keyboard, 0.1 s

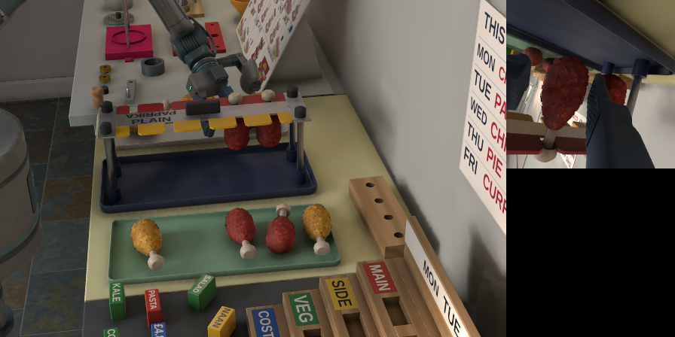R -51 829 1565, 45 46 -76, 85 3 52, 61. Camera 912, -1 52 86, 100 2 0

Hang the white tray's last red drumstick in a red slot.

> a4 r3 w8 i2 q1 j6
